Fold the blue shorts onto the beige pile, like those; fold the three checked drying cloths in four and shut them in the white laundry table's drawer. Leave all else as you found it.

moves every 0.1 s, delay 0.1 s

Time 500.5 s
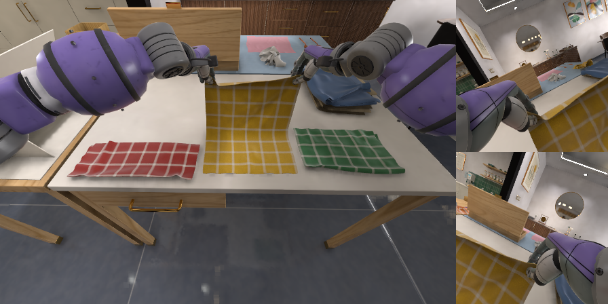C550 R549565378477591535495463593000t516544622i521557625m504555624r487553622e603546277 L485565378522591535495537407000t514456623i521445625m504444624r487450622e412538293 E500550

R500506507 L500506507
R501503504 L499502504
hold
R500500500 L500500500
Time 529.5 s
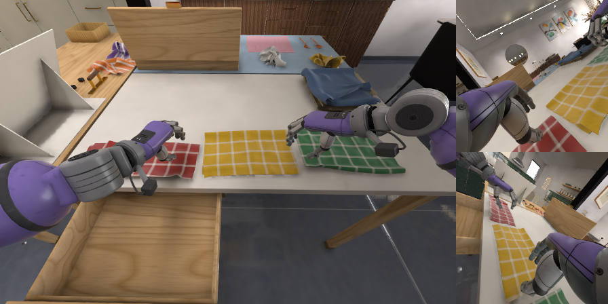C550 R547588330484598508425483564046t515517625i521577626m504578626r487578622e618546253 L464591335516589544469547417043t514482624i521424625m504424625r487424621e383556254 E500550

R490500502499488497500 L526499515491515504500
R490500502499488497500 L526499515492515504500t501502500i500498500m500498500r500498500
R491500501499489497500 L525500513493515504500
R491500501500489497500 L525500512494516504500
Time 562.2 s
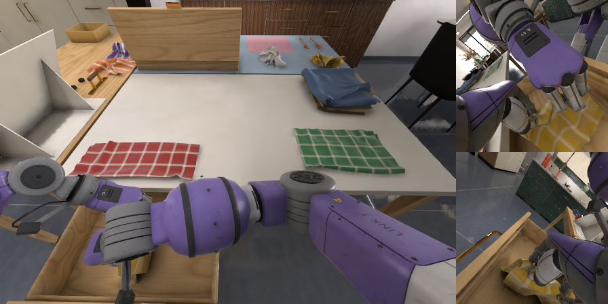C550 R440617271504600507400504500001t516542622i521557625m504557624r487553621e535576287 L440616294501600507400501499001t516458622i521443625m504442625r487446622e374538241 E500550

R516513500 L516512501501500499500
R515514500501500498500 L516514499500500498500
R515514500501500497500 L515513500
R515513500501500497500 L515513500501500499500
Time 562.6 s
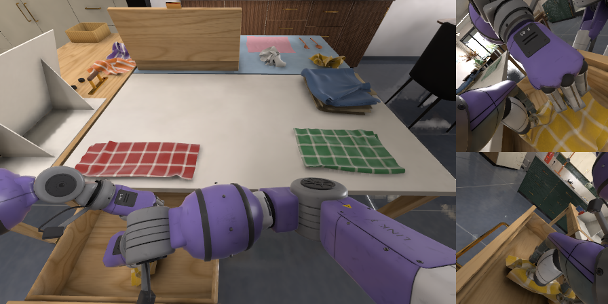C550 R447622271507599507400507500001t516542622i521557625m504557624r487553621e540578285 L447622294503600507400503499001t516458622i521443625m504442625r487446622e376541246 E500550

R515513500501500497500 L515513500501500499500
R515513500500500497500 L515513500501500499500
R515513500500500497500 L516512500501500498500
R516512500501500497500 L516512500501500498500
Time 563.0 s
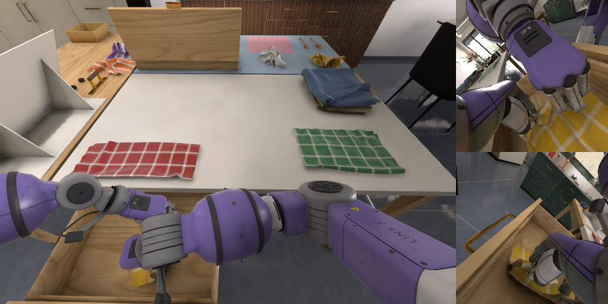C549 R453628271511599508401511500001t516542622i521557625m504557624r487553621e545580284 L453627295505600508400505500001t516458622i521443625m504442625r487446622e378546250 E500550

R516512500501500496500 L516512500
R516511500501500496500 L516511500501500498500
R516511501501500496500 L516511500501500498500
R517511500500500496500 L517511499501500498500
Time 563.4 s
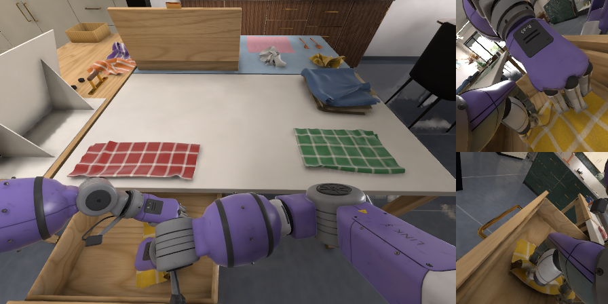C550 R460632271516598510401516500001t516542622i521557625m504557624r487553621e549581283 L460632295507599509400507500001t516458622i521443625m504442625r487446622e381550254 E500550

R517511500500500496500 L517510500501500498500e508509511
R517510499500500496500e510498501 L517509500
R517508500500500496500 L518508500501500499500
R516506500500500497500 L517506500500500498500
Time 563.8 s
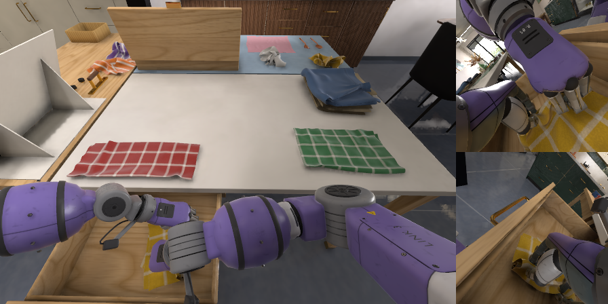C550 R467637271522597510402522500001t516542622i521557625m504557624r487553621e553581283 L467636295510599510400510500001t516458622i521443625m504442625r487446622e384554258 E500550

R514505500500500497500 L514505500
R511504500 L511503500
R507502500 L508502500
R504501500500500499500
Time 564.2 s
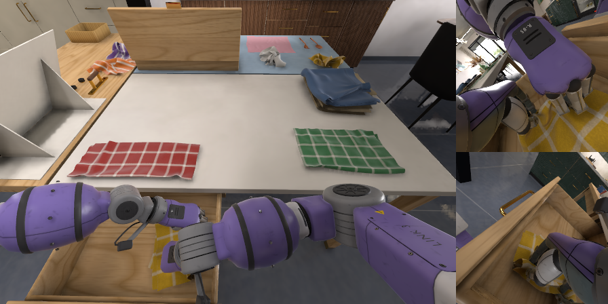C550 R473639271525596510403525500001t516542622i521557625m504557624r487553621e557580283 L473639295511599510401511500001t516458622i521443625m504442625r487446622e387558261 E500550

L501501500
hold
R500500500 L500500500
hold
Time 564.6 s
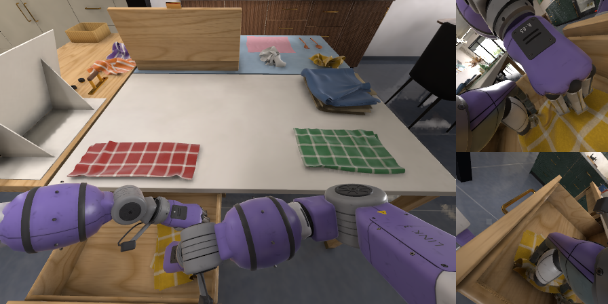C550 R474639271526596510404526500001t516541622i521557625m504557624r487553621e558580283 L474639295511599510401511500001t516458622i521443625m504442625r487446622e388559261 E500550

R499497500500500501500 L498497500
R497493500500500502500 L496493500
R494489500500500503500 L494488500500500501500
R493485500500500503500 L493485500500500502500
R492481500500500504500 L492481501500500502500
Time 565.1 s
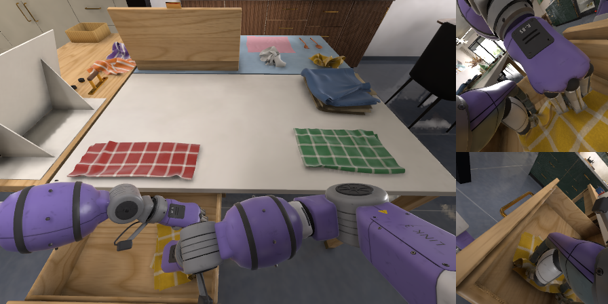C550 R473636271523597510403523500001t516542622i521557625m504557624r487553621e558579284 L472636295510599510401511500001t516458622i521443625m504442625r487446622e386556260 E500550

R492478500500500505500 L491478500500500502500
R492476500500500505500 L492476500499500502500
R492476500499500505500 L492476500499500503500
R492476501498500505500e499492507 L492476501498500502500
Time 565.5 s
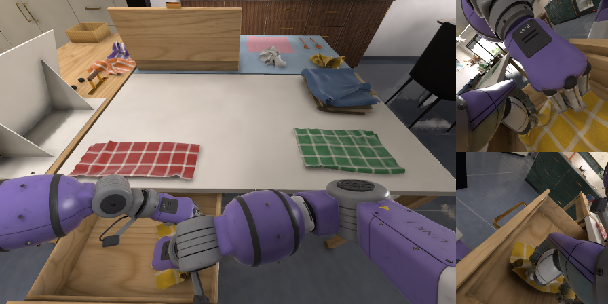C549 R470628271517598510402518500001t516542622i521557625m504557624r487553621e558578285 L469628295508599510400508500001t516458622i521443625m504442625r487446622e383552258 E500550

R494476501498500504500e500491508 L493476501498500502500
R496475501498500504500e500491507 L495475501498500502500
R497475501499500504500 L498475501498500502500
R499474501499500504500 L499475501498500502500
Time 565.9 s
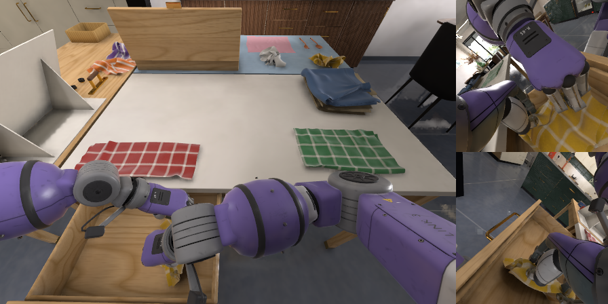C550 R467618271511599508401511500001t516542622i521557625m504557624r487553621e557575287 L466618295505600508400505500001t516458622i521443625m504442625r487446622e381546257 E500550

R500475500498500503500 L500475501
R501475501498500503500 L501475501498500501500
R502475501498500503500 L502475501498500501500
R503475502498501503500 L503475502498500501500
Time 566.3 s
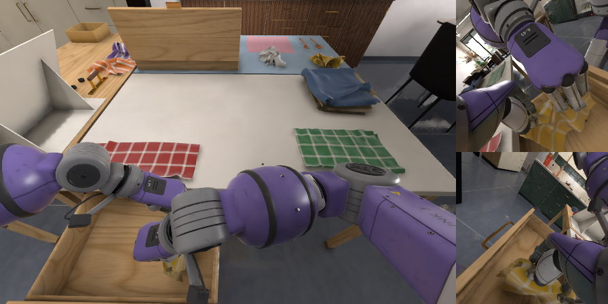C550 R466607272506600506400506499001t516542622i521557625m504557624r487553621e558572290 L466607295503600506400503499001t516458622i521443625m504442625r487446622e380543257 E500550

R503475502498500502500 L503475502498500501500e501490506
R504475502498500502500 L504475502498500501500e502489508
R505476502498500502500 L505476501498500501500
R505479502498500502500 L506478501498500501500
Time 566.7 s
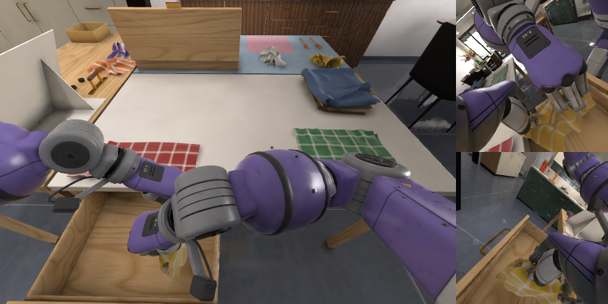C549 R468597272502600503400502500001t516542622i521557625m504557624r487553621e560567292 L467597296501600503400501499001t516458622i521443625m504442625r487446622e380539259 E500550

R505481501498500501500 L505481502498501501500
R504486501 L504487502
R503490501499500500500 L503490501499500500500
R502495500 L502495500
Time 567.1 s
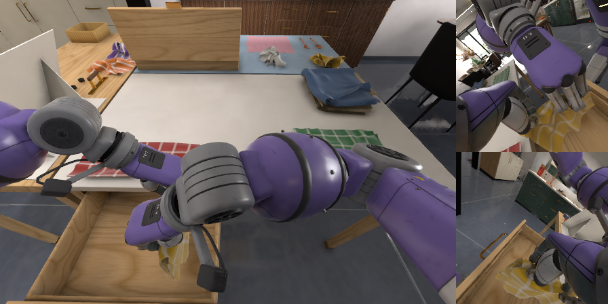C550 R470589273500600501400500500001t516542622i521557625m504557624r487553621e561564294 L469589296500600501400500500001t516458622i521443625m504442625r487446622e381537262 E500550

hold
hold
hold
hold
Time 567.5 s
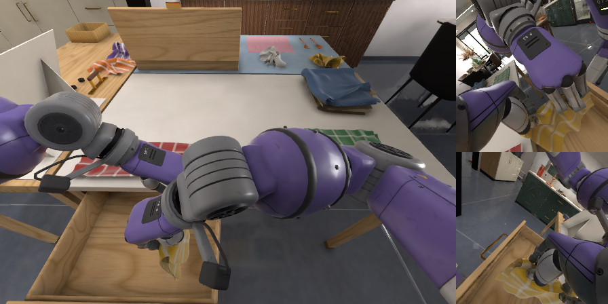C550 R470588273500600500400500500001t516542622i521557625m504557624r487553621e562563294 L470587296500600500400500500001t516458622i521443625m504442625r487446622e382536262 E500550

hold
L500499500
Lt500497499i500504499m500502499r500499500
Lt499504501i500499500m500499500r500495500
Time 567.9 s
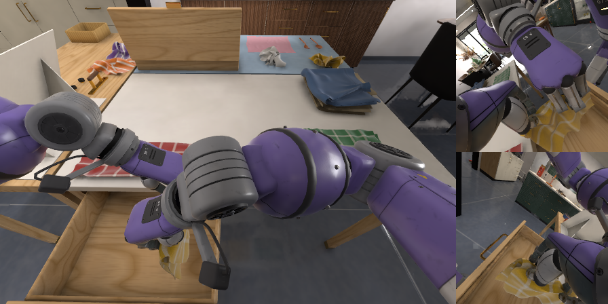C550 R470588273500600500400500500001t516542622i521557625m504557624r487553621e562563294 L470587296500600500400500500001t516458622i521443625m504442625r487446622e382537262 E500550

Lt499509502i500495500m500496500r500491500
L500499500t499510502i500494500m500495500
hold
Lt500505501r500497500
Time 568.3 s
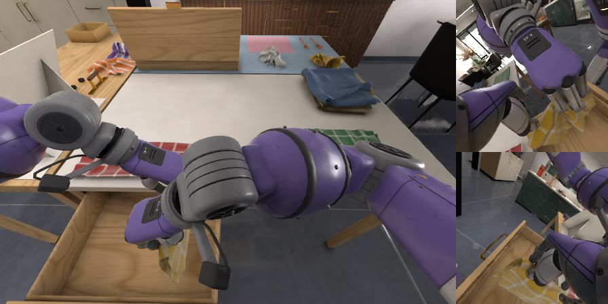C550 R470588273500600500400500500001t516542622i521557625m504557624r487553621e562563294 L470587296500600500400500500011t515465624i521439625m504439625r487439622e382536262 E500550

Lt500504500i500497500m500497500r500497500
hold
hold
Lt500503500i500497500m500497500r500497500
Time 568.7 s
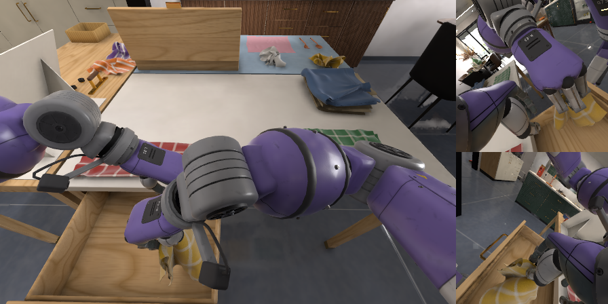C550 R470588273500600500400500500001t516542622i521557625m504557624r487553621e562563294 L470587296500600500400500500021t515471624i521435625m504435625r487435622e382536262 E500550

L500499500r500497500
hold
hold
Lt500503500i500497500m500497500r500497500
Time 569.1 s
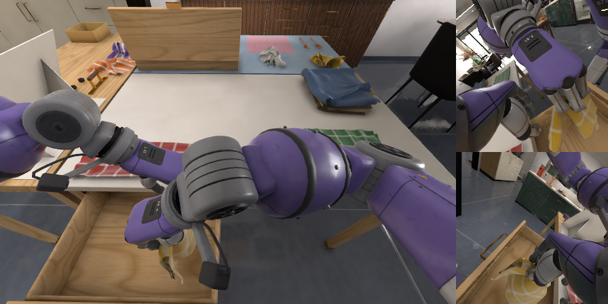C550 R470588273500600500400500500001t516542622i521557625m504557624r487553621e562563294 L470587296500600500400500500026t515474624i521433625m504433625r487432622e382536262 E500550

hold
hold
L500499500
Lt500503500i500497500m500497500r500497500
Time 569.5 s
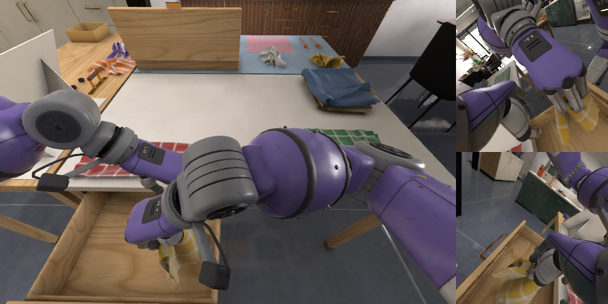C550 R470588273500600500400500500001t516542622i521557625m504557624r487553621e562563294 L470587296500600500400500500031t515476624i521430625m504430625r487429622e382536262 E500550

Lt500503500
hold
hold
Lt500503500i500497500m500497500r500497500
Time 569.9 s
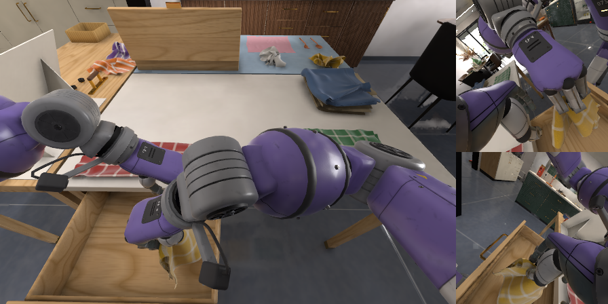C550 R470588273500600500400500500001t516542622i521557625m504557624r487553621e562563294 L470586296500600500400500500036t515479624i521427625m504427625r487427622e382536262 E500550

hold
L500499500
hold
hold
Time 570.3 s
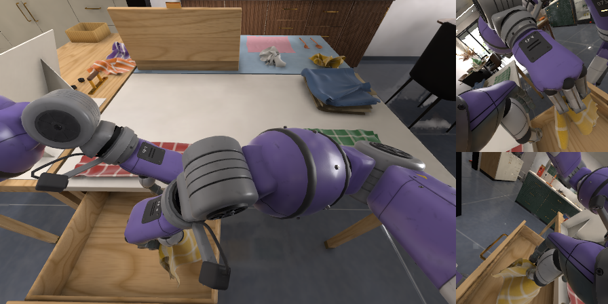C550 R470588273500600500400500500001t516542622i521557625m504557624r487553621e562563294 L470586296500600500400500500042t515481624i521424625m504424625r487424622e382536262 E500550

hold
hold
hold
hold
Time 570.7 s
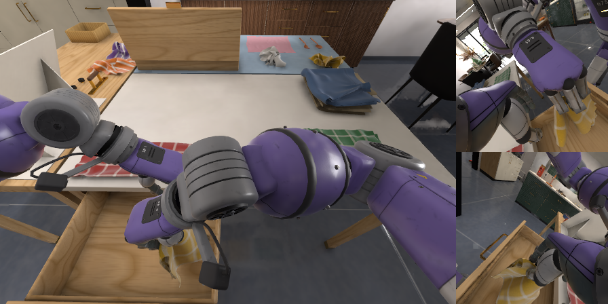C550 R470588273500600500400500500001t516542622i521557625m504557624r487553621e562563294 L470586296500600500400500500042t514481624i521424625m504424625r487424622e382536262 E500550

hold
hold
hold
hold
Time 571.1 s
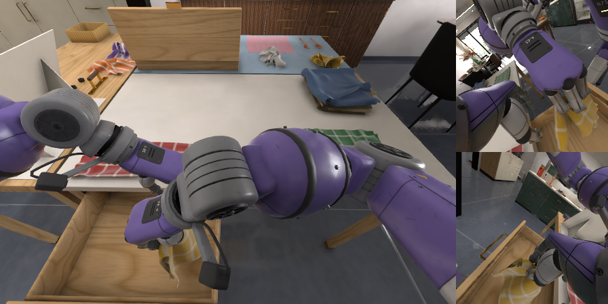C550 R470588273500600500400500500001t516542622i521557625m504557624r487553621e562563294 L470586296500600500400500500042t514481624i521424625m504424625r487424622e382536262 E500550

hold
hold
hold
hold
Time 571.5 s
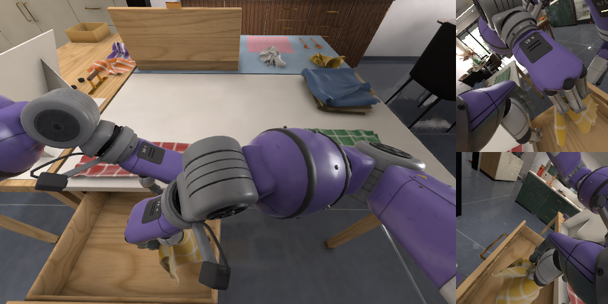C550 R470588273500600500400500500001t516542622i521557625m504557624r487553621e562563294 L470586296500600500400500500042t514481624i521424625m504424625r487424622e382536262 E500550

hold
hold
hold
hold
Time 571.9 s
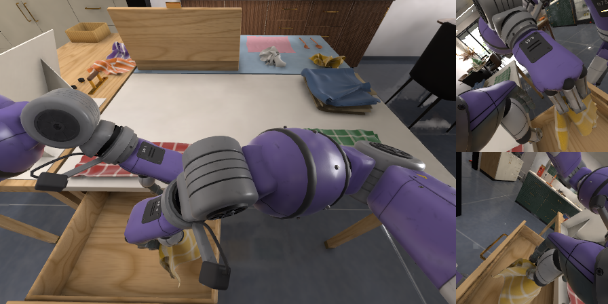C550 R470588273500600500400500500001t516542622i521557625m504557624r487553621e562563294 L470586296500600500400500500042t514481624i521424625m504424625r487424622e382536262 E500550

hold
hold
hold
hold
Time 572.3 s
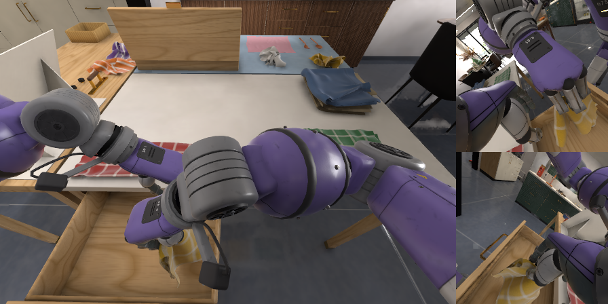C550 R470588273500600500400500500001t516542622i521557625m504557624r487553621e562563294 L470586296500600500400500500042t514481624i521424625m504424625r487424622e382536262 E500550

hold
hold
hold
hold
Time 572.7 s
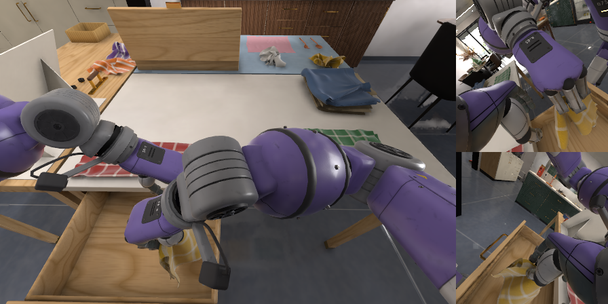C550 R470588273500600500400500500001t516542622i521557625m504557624r487553621e562563294 L470586296500600500400500500042t514481624i521424625m504424625r487424622e382536262 E500550

hold
hold
hold
hold
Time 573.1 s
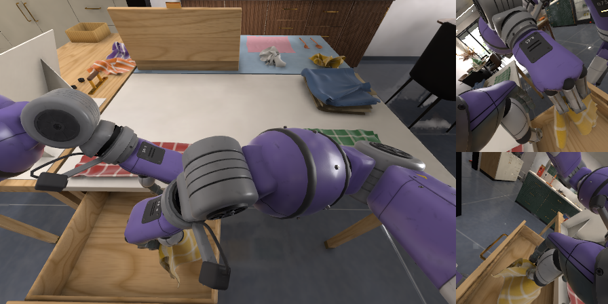C550 R470588273500600500400500500001t516542622i521557625m504557624r487553621e562563294 L470586296500600500400500500042t514481624i521424625m504424625r487424622e382536262 E500550

hold
hold
hold
hold
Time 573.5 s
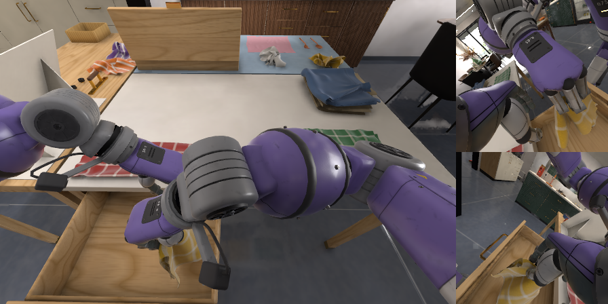C550 R470588273500600500400500500001t516542622i521557625m504557624r487553621e562563294 L470586296500600500400500500042t514481624i521424625m504424625r487424622e382536262 E500550

hold
hold
hold
hold
